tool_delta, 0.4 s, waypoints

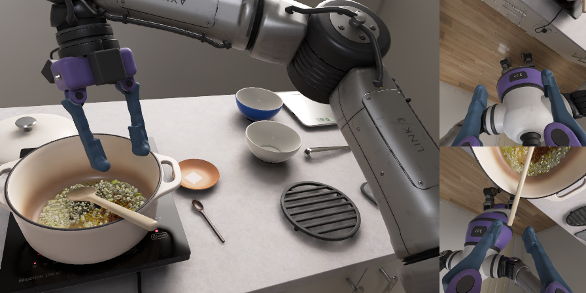R -96 274 357, 31 89 -34, 73 0 68, 40. L -83 129 4, 0 100 0, 43 0 90, 100. Camera 554, 7 58 81, 99 -11 0

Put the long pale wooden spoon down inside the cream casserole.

R493500499500499500500 L500500500
